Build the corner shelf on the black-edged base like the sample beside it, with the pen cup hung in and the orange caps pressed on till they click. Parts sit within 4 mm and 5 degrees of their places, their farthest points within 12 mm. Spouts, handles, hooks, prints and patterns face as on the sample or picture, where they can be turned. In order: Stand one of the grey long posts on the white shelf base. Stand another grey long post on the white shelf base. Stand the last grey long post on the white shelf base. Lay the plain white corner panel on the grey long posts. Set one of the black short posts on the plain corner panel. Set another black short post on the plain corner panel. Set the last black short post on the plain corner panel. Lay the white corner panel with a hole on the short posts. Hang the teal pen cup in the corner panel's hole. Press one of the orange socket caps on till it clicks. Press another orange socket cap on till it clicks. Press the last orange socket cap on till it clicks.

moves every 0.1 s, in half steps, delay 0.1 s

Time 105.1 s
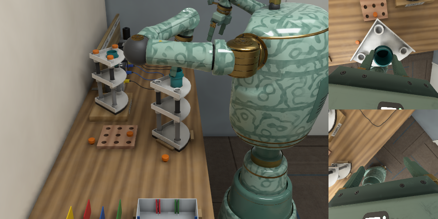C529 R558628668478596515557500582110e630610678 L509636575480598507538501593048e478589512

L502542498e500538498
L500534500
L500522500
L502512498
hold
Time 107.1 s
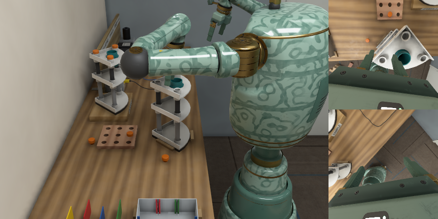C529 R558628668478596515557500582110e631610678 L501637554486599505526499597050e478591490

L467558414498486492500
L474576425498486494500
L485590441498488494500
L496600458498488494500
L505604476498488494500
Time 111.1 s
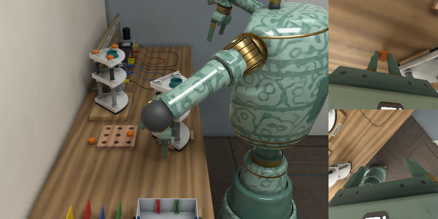C529 R558628668478596515557500582110e631610678 L498697532500600501500499600026e493617463

L500390500
L500388500
L500386502
L500388504
L503388510
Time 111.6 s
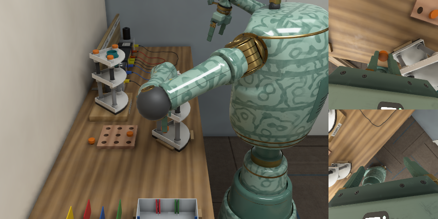C529 R558628668478596515557500582110e631610678 L498670532499600501500499600026e491607460

L509390522
L516394535
L527406555
L536422570
L540442580
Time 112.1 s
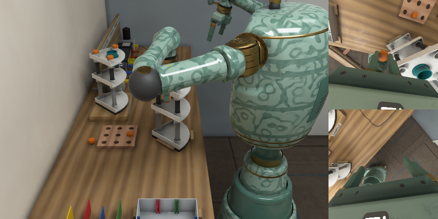C529 R558628668478596515557500582110e630610678 L502640541499600500500500600026e482593475

L538458580502500498500e473454598
L529482559e488462571
L518500533502500500500
L509504514
hold
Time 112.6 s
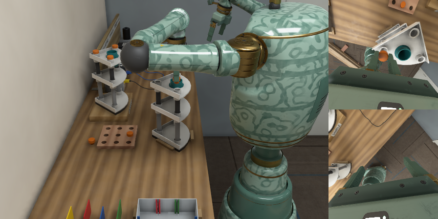C529 R558628668478596515557500582110e630610678 L509634556500600500500500600026e478586491

L500500500
hold
L500502500
L500512498
L502524498
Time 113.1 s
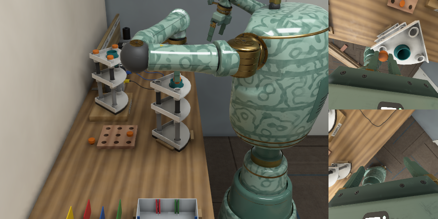C529 R558628668478596515557500582110e631610678 L509635557500600500500500600026e478586491

L502530498
L502532498
L500530498
L500528496
L500524496
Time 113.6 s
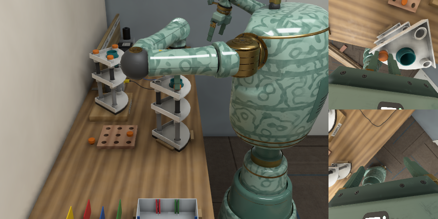C529 R558628668478596515557500582110e631610678 L510643556500600500500500600026e478591491

L500522496498500500500
L498528496
L498532496
hold
hold
L500516498
